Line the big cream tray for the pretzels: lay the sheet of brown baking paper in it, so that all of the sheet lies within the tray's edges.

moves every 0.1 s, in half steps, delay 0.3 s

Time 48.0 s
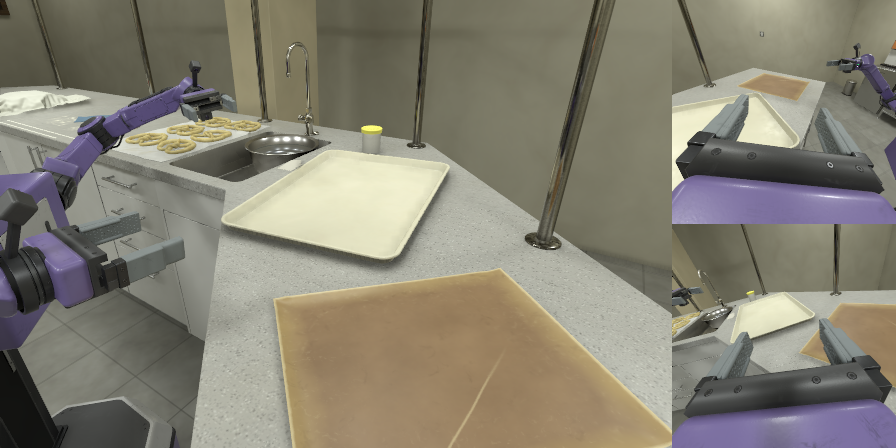C527 R442557366562507578578504437094e347606300 L425547510556507417417512445094e317574563

hold
R500496500 L500498500
R500490500e500490500 L500490500e500490500
R500478500e500478500 L500478500e500478500
R500464500e498464500 L500464500e500462500
R500452500e500452500 L500450500e500452500
R500440500e502442500 L500440500e502442500
R500432500e504438500 L500432500e502438498
R500434500e504440500 L500434500e502440498
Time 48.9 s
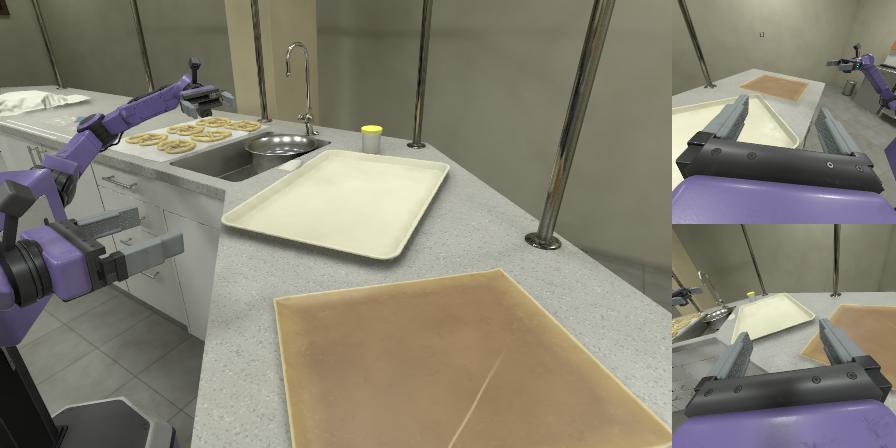C527 R442554366562507578578504437094e347603300 L425544510556507417417512445094e317571563

R498442500e502446500 L498442500e500444500
R500442500e500444500 L500444500e500444500
R500442500e500442500 L500442500e500442500
R500444500e498442500 L500444500e500444500
R500444500e498444500 L500444500e500444500
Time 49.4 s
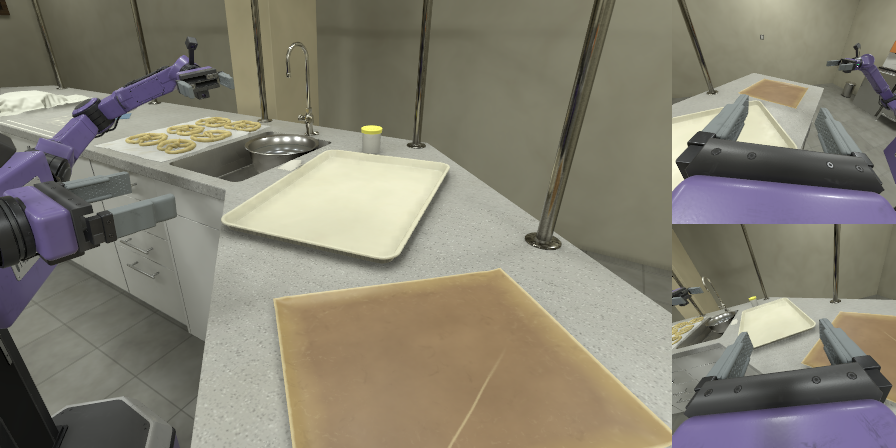C527 R442542366562507578578504437094e348592300 L425532510556507417417512445094e317559562

R500444500e500444500 L500444500e500444500
R500444500e500446500 L500444500e500444500
R500444500e500444500 L500444500e500444500
R500444500e500444500 L500444500e500444500
R500444500e500444500 L500444500e500444500
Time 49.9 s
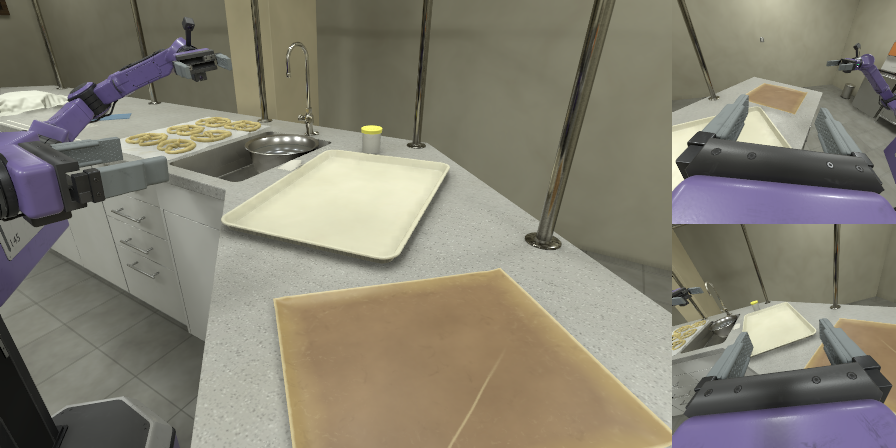C527 R442530366562507578578504437094e348580300 L425520510556507417417512445094e317548562

R500446500e500446500 L500446500e500446500
R500446500e498446500 L500446500e500446500
R500444500e500444500 L500444500e500444500
R498444500e500444500 L498444500e500444500
R498446500e500446500 L498446500e498446500
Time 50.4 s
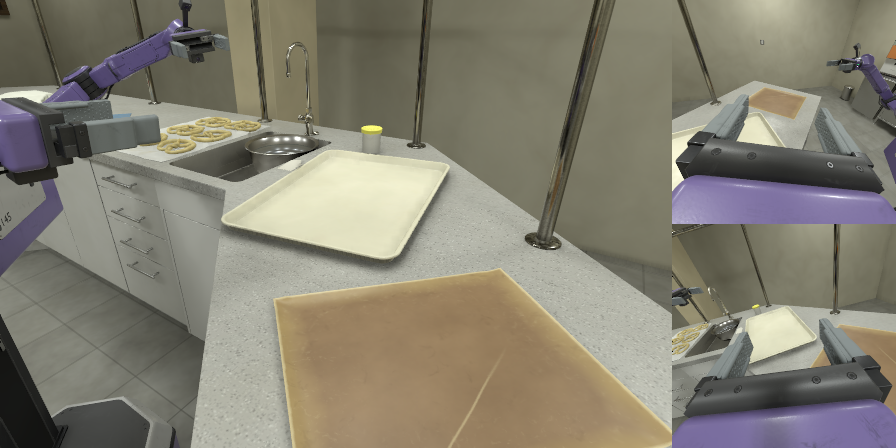C527 R442519366562507578578504437094e348569300 L425509510556507417417512445094e317537562

R498448500e498448500 L498448500e500448500
R500454500e496450500 L500454500e498450502
R500462500e494458501 L500462500e498456502
R500476500e494472501 L500476500
hold
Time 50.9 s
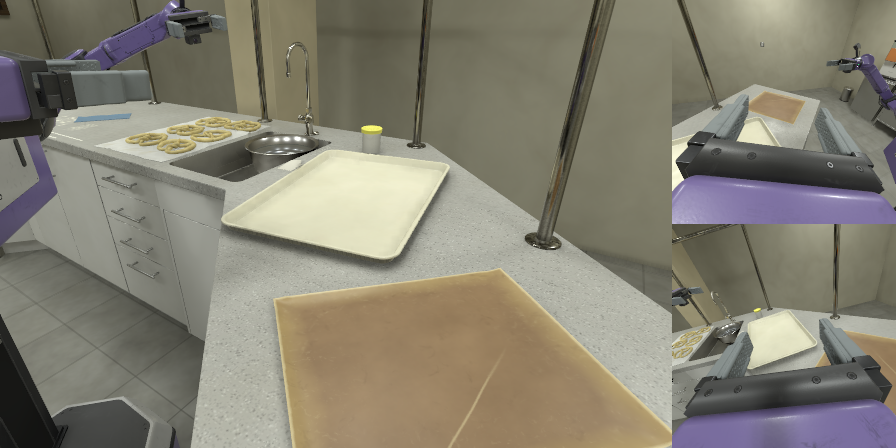C527 R442508366562507578578504437094e348558300 L425498510556507417417512445094e317526562

hold
hold
hold
R513516505499506506500
R527536511495512513500
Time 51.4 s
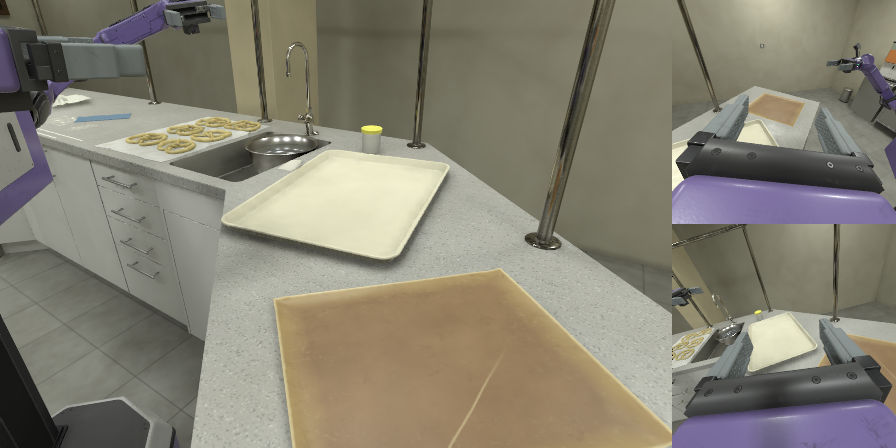C527 R442503366562507578578504437094e347552300 L425493510556507417417512445094e317520563

R546562517492520521500
R559580521489526527500
R567592522488532532500
R567598524486534534500
R567600524486534534500
R567600522488534534500
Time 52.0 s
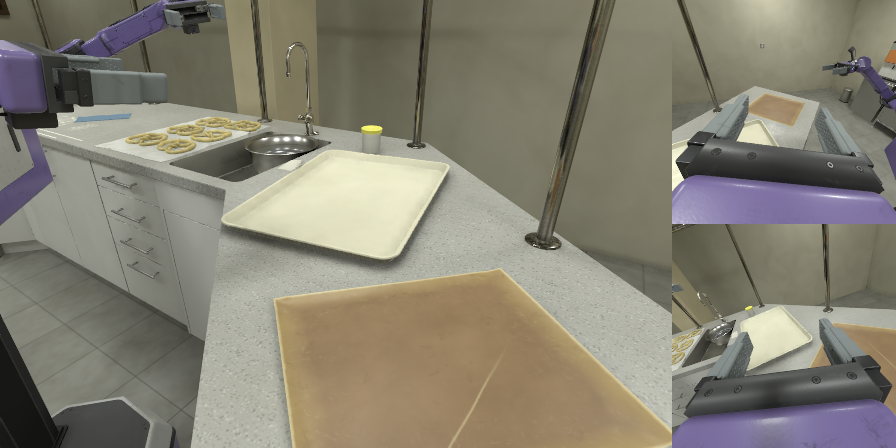C527 R448511368568516572571509431094e348550300 L425493510556507417417512445094e317520563

R565602523488534534500
R565602521488534534500
R563604519486534536500
R561604519486534536500
R558604517486536534500
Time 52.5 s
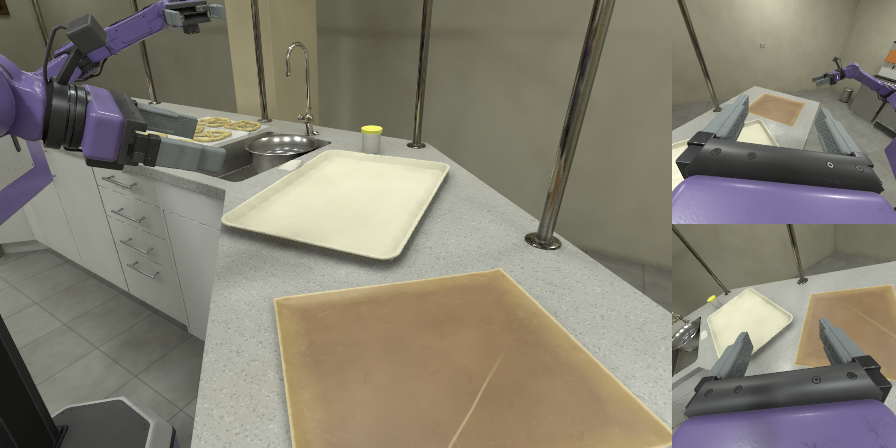C527 R462531373576538553551517415094e355541300 L425493510556507417417512445094e317520563

R556606517486536534500
R554606516486536534500
R554606516486534534500
R550608514486534534500
R548610512486534534500e590476578
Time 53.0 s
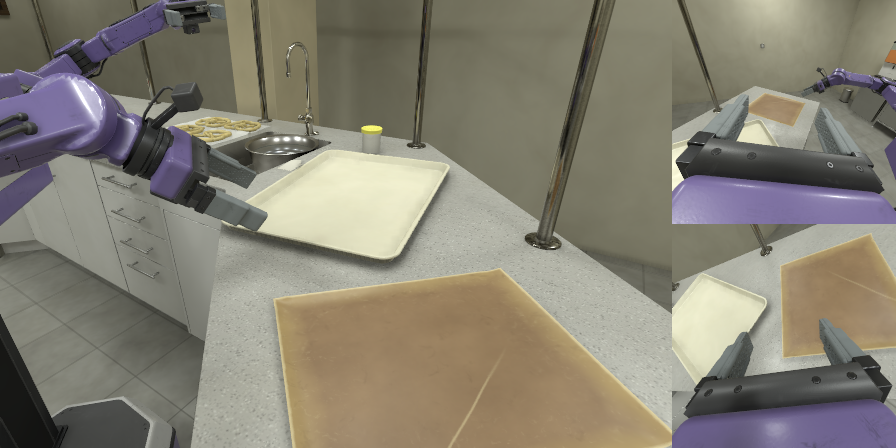C527 R474553377573561531525518405094e370529306 L425493510556507417417512445094e317520563

R543612509488534534500
R539610507488534534500
R533606506488532534500
R527602505488530532500
R518588502489526525500
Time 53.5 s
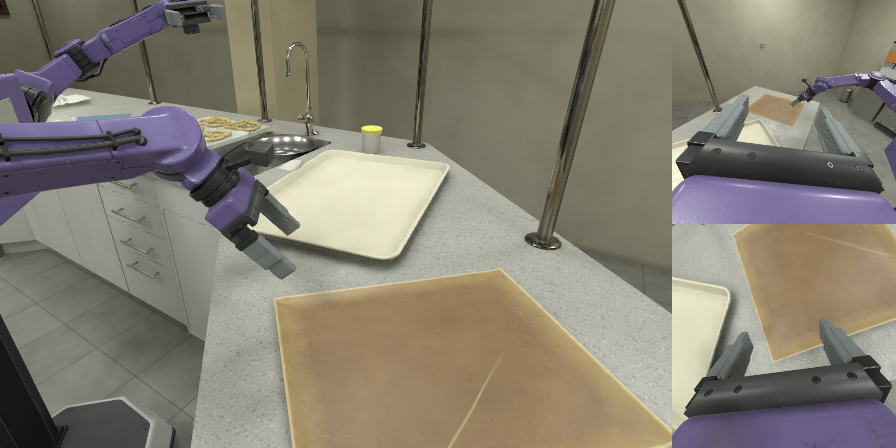C527 R485575380561579508498512401094e388522320 L425493510556507417417512445094e317520563

R512570499492520519500
R506544497495514513500
hold
hold
hold
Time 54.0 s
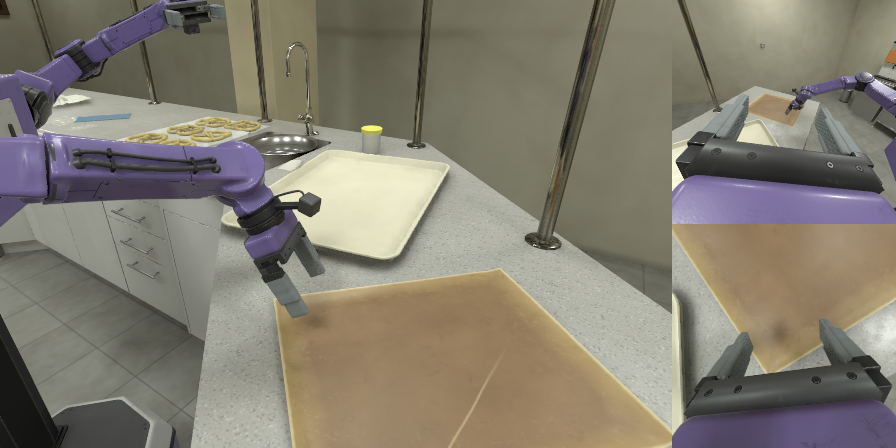C527 R490594381544590491477502403094e401524336 L425493510556507417417512445094e317520563

L500500500
hold
R502512500
R506534499
R508554499
R508562499
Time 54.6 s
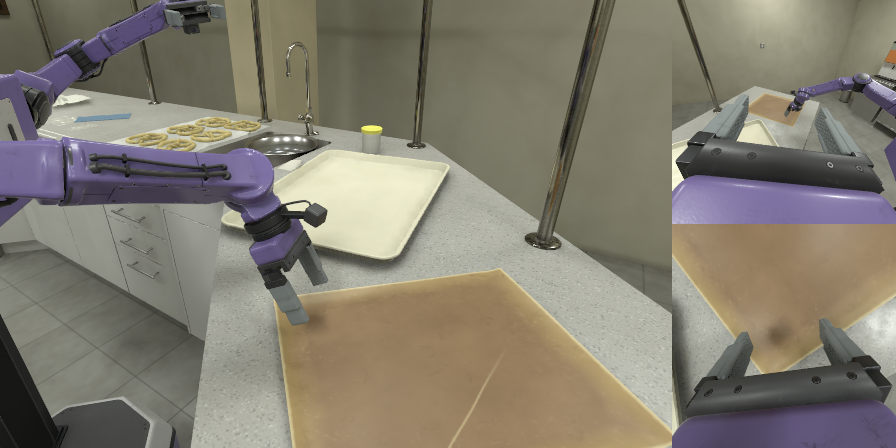C527 R490597380541591489474500404094e403525338 L425493510556507417417512445094e317520563

R506558499
R504548500
R502532500
hold
R498508500
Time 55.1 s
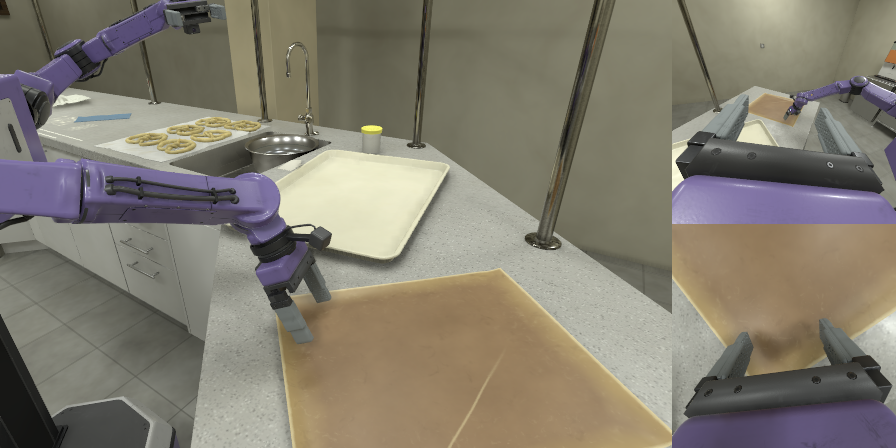C527 R492607380540591489474500404094e405529340 L425493510556507417417512445094e317520563

R500508500500500500500
hold
hold
R500510500500500500495
R500512498500500500490
R500514498
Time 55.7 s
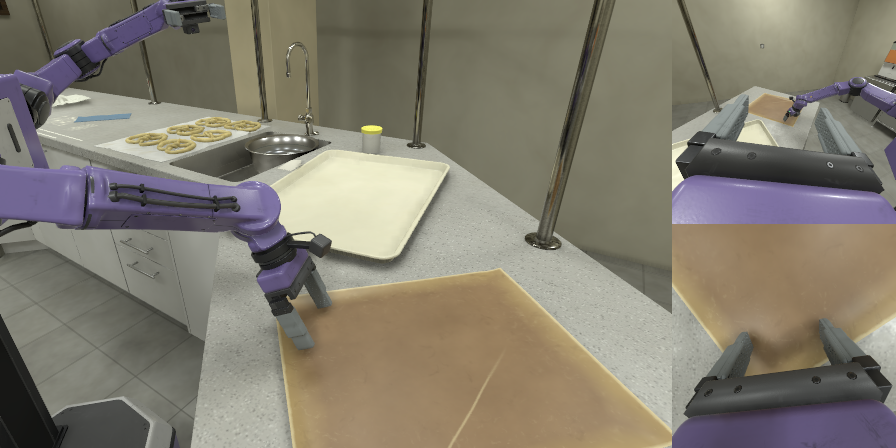C527 R492609380541590489474500404094e405530341 L425493510556507417417512445094e317520563

R500514498500500502490
R500516498
R500516498500500502490
R500516498500500502490
R500514498500500502490
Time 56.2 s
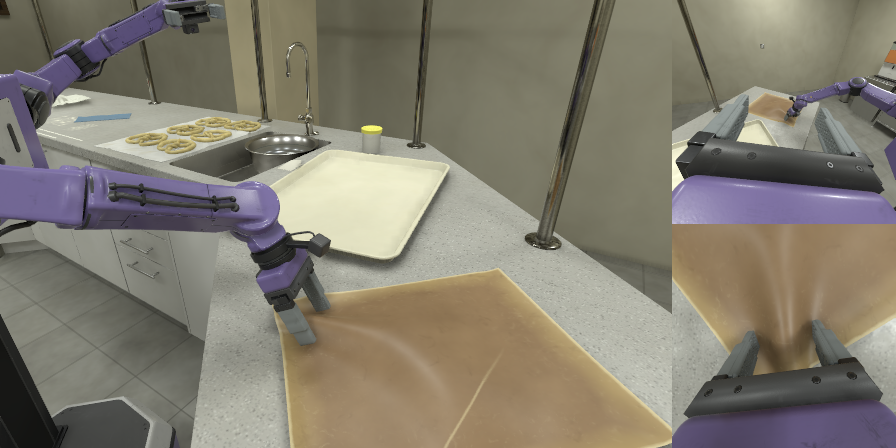C527 R492609380542590489474500404075e405531341 L425493510556507417417512445094e317520563

R500514498500500502490
R500512498500500502490
R500512498500500502490
R500510498500500502490
R500508498500500502490
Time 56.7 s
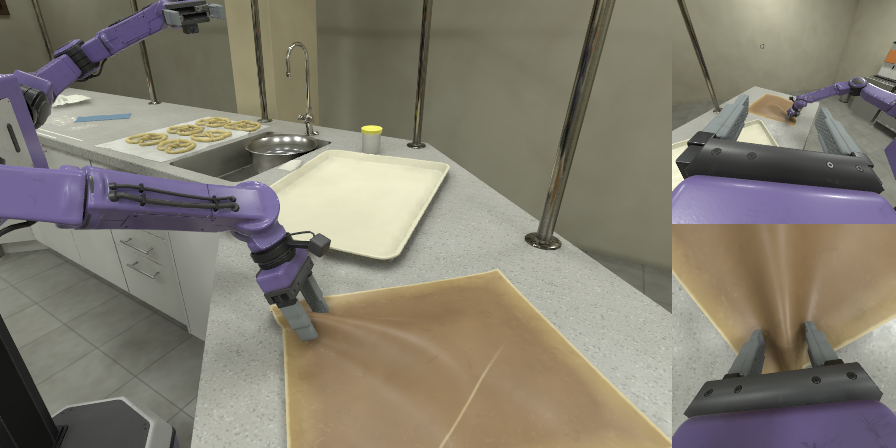C527 R492609380542590489474500403057e405531341 L425493510556507417417512445094e317520563

R500508498500500502490
R500506498500500502490
R500506498500500502490
R500506498500500502490
R500504498500500500490
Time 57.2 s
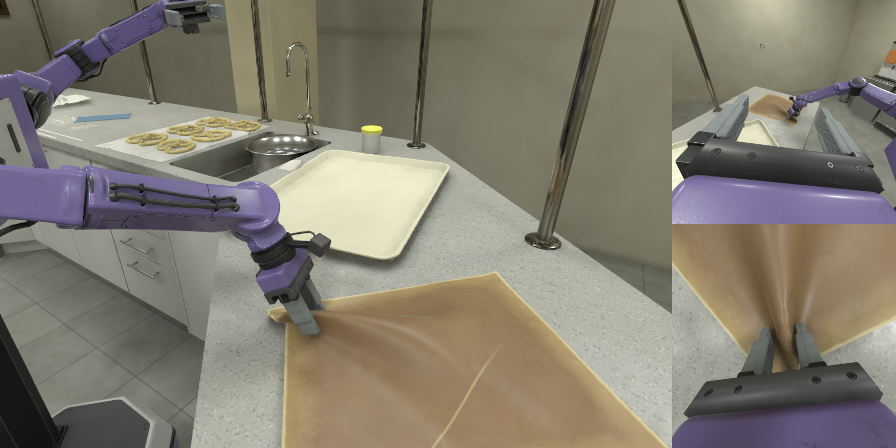C527 R492609381541590489474500403034e405530341 L425493510556507417417512445094e317520563

R500494498500500500490
R500478498500500500492
R498452498500500500494
R496428500498500498495
R490402503
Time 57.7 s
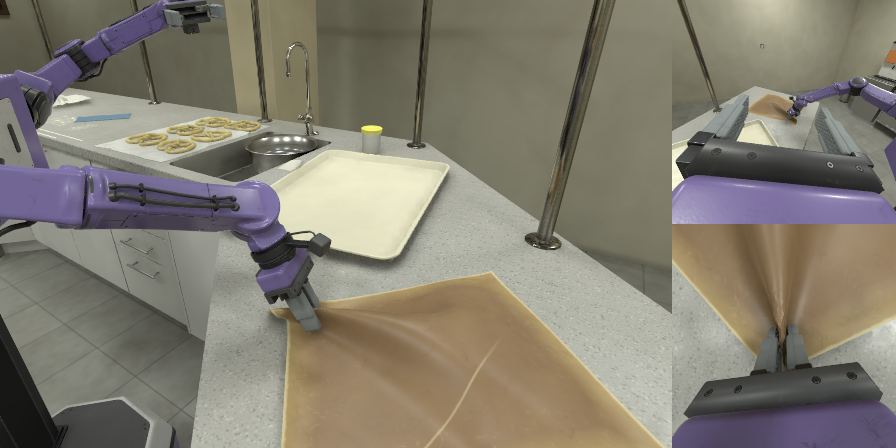C527 R492609380541590489474500403013e405530341 L425493510556507417417512445094e317520563

R487386506
R481376508500500496500
R477376511
R475386511
R477402509500500498500
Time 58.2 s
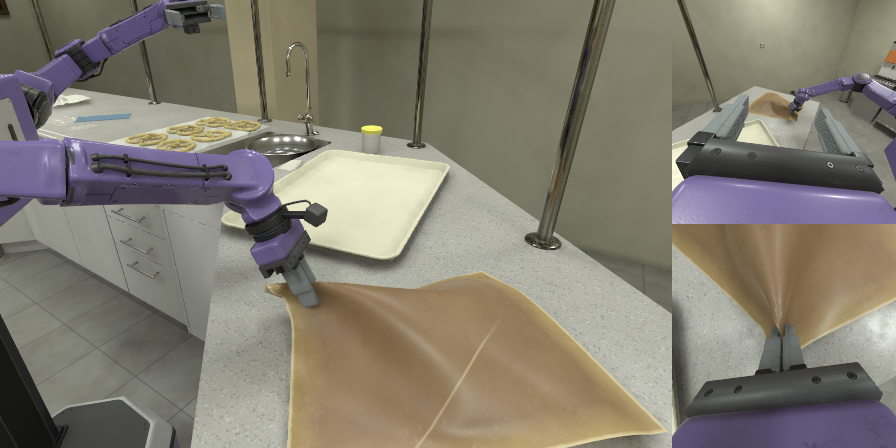C527 R491595381542590488474500403006e403523338 L425493510556507417417512445094e317520563

R483436506
R490466503
hold
hold
hold
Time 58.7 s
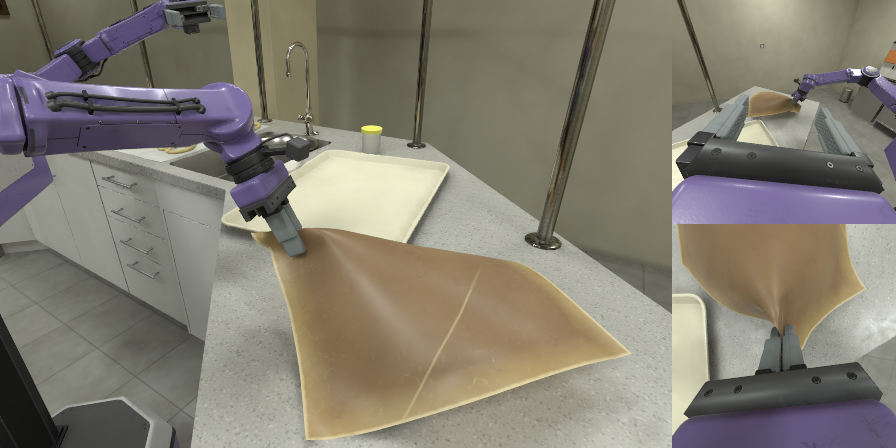C527 R486573383544589489474500403006e398514336 L425493510556507417417512445094e317520563

hold
hold
hold
hold
hold
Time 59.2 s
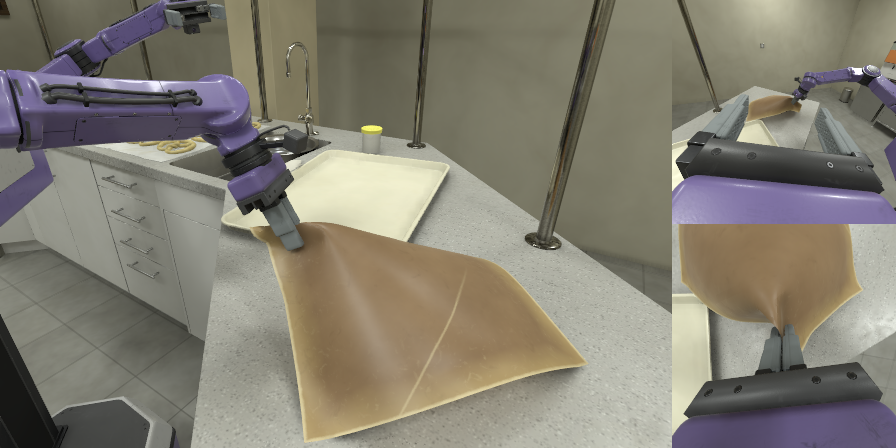C527 R486572383544589488474500403006e398513336 L425493510556507417417512445094e317520563

hold
hold
hold
R498470514498496498500
R497440529498490496500
R494404549499482494500
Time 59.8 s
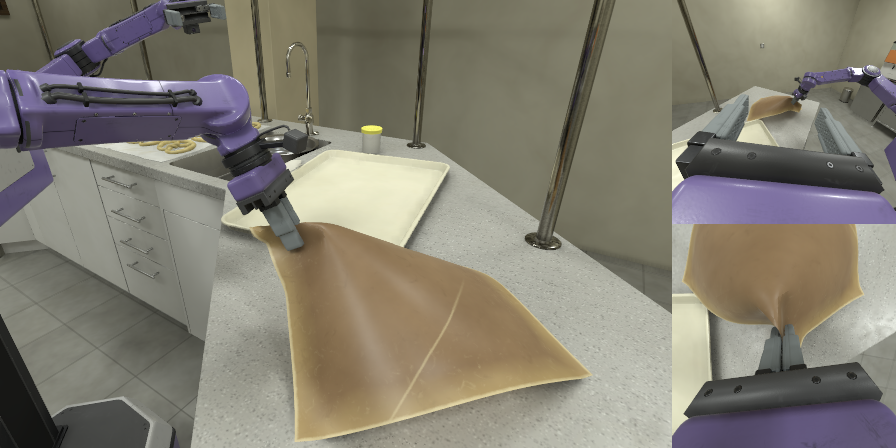C527 R486572383544589488474500403006e398513336 L425493510556507417417512445094e317520563

R489388562499476494500
R487380576499472494500
R486384586500470496500
R486394600500468496500
R485406613500466496500
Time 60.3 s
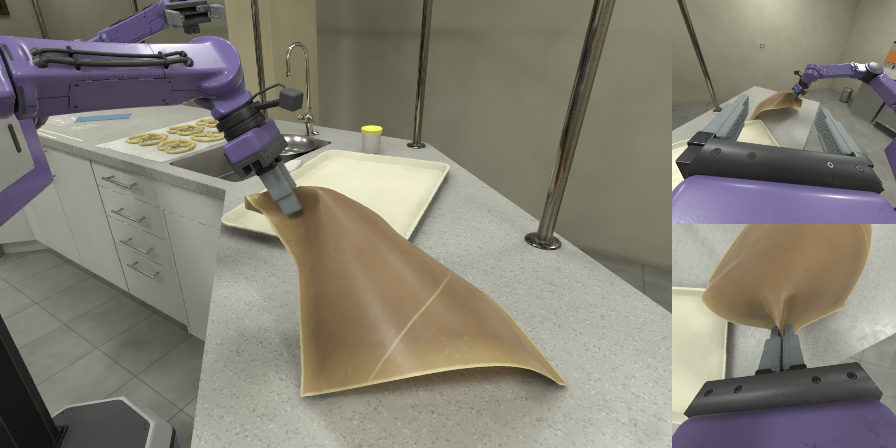C527 R485558390547588492484500401006e397509338 L425493510556507417417512445094e317520563

R481428627500464496500
R478446638500464496500
R477468644500464496500
R475484646502464496500
R475496648502462496500
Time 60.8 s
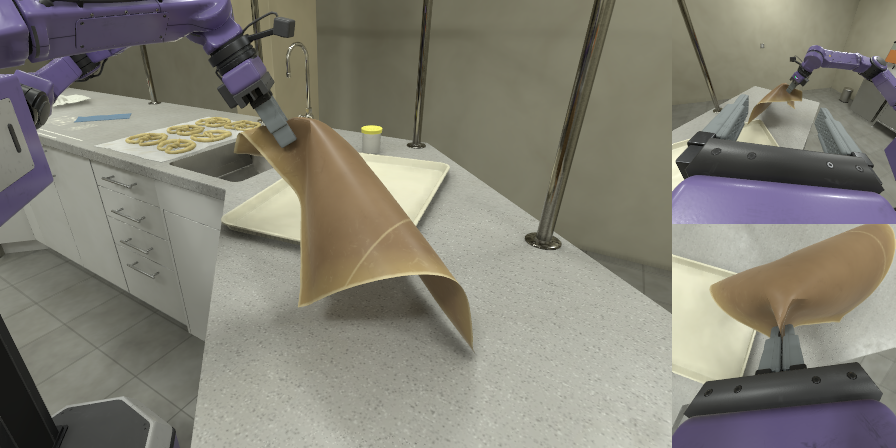C527 R482538412550587503507500400006e397501348 L425493510556507417417512445094e317520563

R475502648502462498500
R475506648502464498500
R475510648502464498500
R475512650502466498500
R475516648502466498500
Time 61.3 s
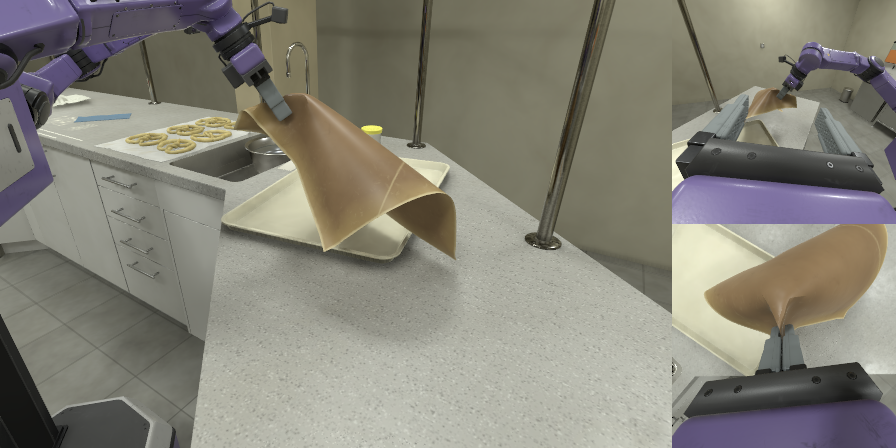C527 R477536444548586517534499406006e401500368 L425493510556507417417512445094e317520563

R475530644502468498500
R476546636502472496500
R479574615502476498500
R483600593500482500500
R489622560
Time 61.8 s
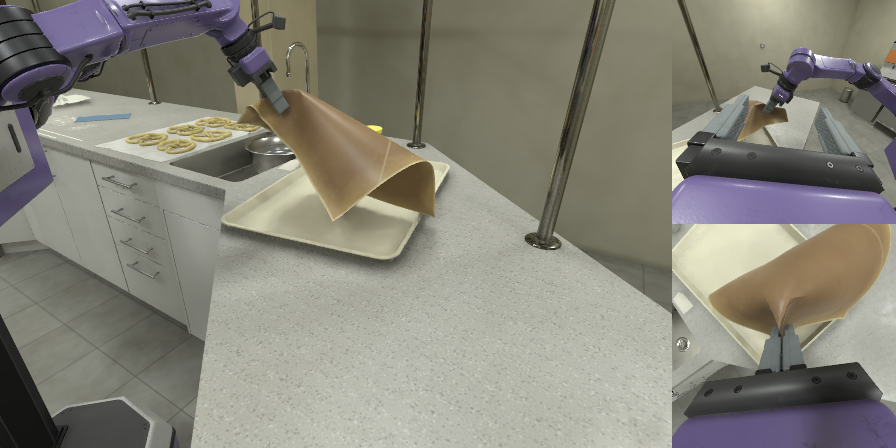C527 R472539471544586527553499415006e402504385 L425493510556507417417512445094e317520563

R494636533498494502500
R497642512498498502500
R500644502498500504500
R498642500498500504500
R500638498496500504500
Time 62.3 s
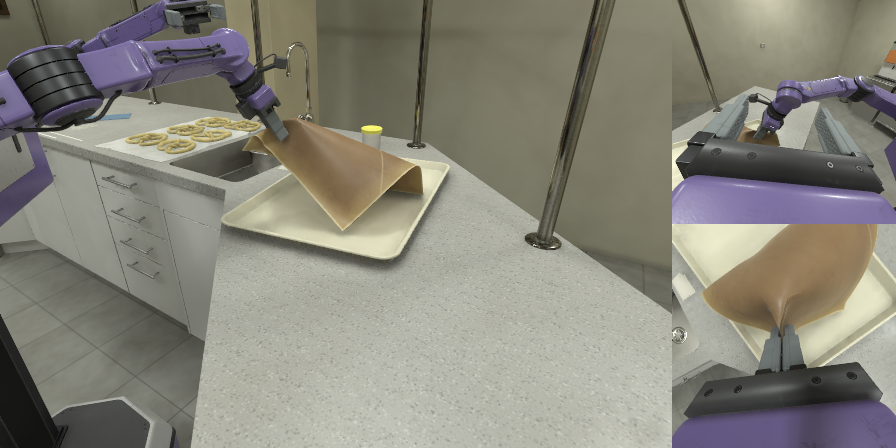C527 R469561487541586530561499421006e403516397 L425493510556507417417512445094e317520563

R498630498
R498618498498500502500
R500604498498500502500
R500592498
R500578498
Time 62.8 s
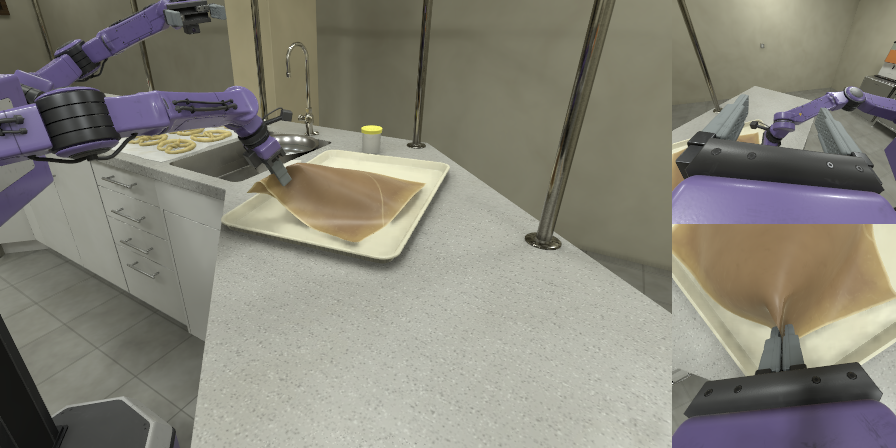C527 R469589487538588529561499421006e406528399 L425493510556507417417512445094e317520563

R500566498
R500552500
R500538500500500500540
R498524500500500500540
R500514500500500500540
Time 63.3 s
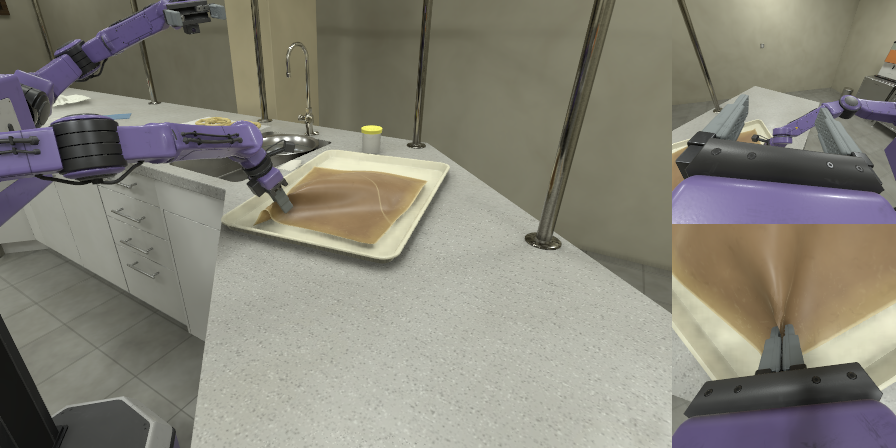C527 R469606486537588528561499421006e406538401 L425493510556507417417512445094e317520563

R498510500500500500540
R500510500500500500534
hold
hold
hold
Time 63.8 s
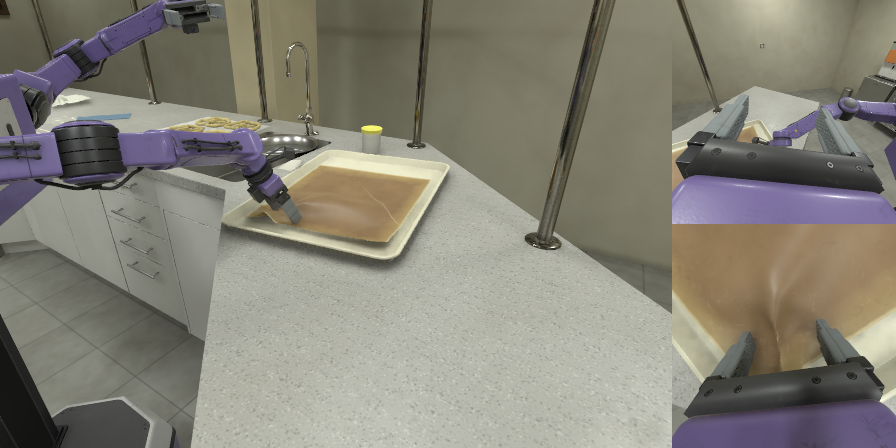C527 R469608486538588529561500421094e406541401 L425493510556507417417512445094e317520563

hold
R498488500
R496462498
R489424493
R480392484
R468376472
R460372465
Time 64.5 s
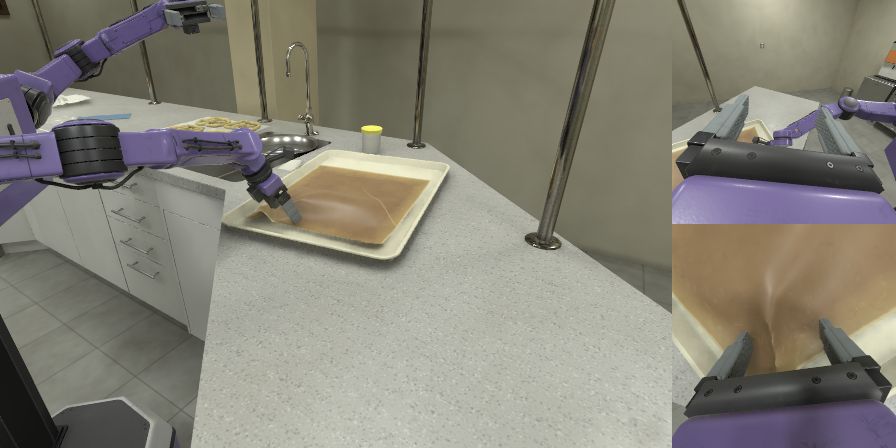C527 R469606486538588529561500421094e407537399 L425493510556507417417512445094e317520563

R455378459
R451386458
R453404459
R460424465
R473452475
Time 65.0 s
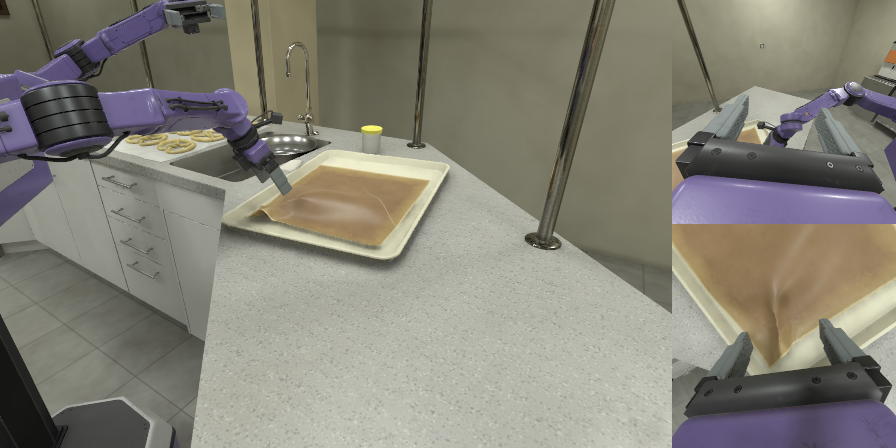C527 R463584481538588529561499421094e408524390 L425493510556507417417512445094e317520563

hold
hold
R498498500
hold
hold
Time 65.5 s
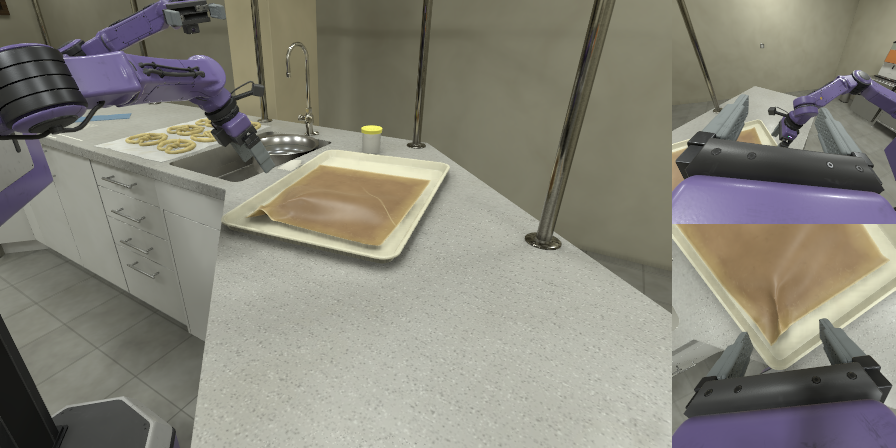C527 R456570475538588529561499421094e407514381 L425493510556507417417512445094e317520563

hold
hold
hold
hold
hold
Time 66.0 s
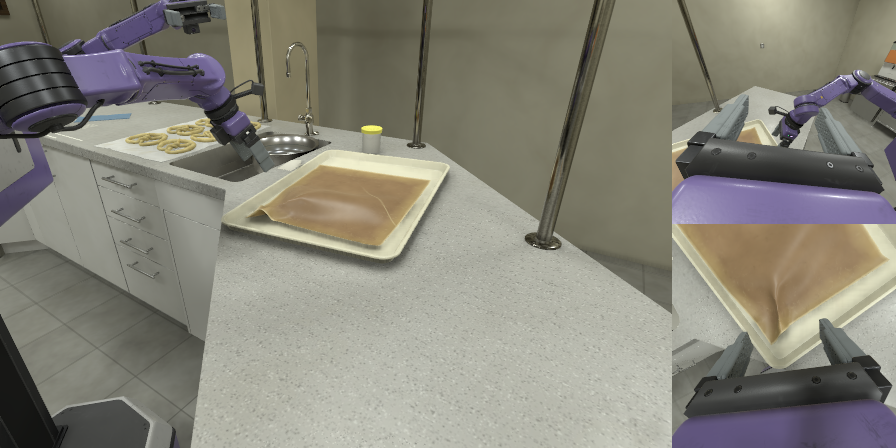C527 R456570475538588528561499421094e407514381 L425493510556507417417512445094e317520563

hold
hold
hold
hold
hold
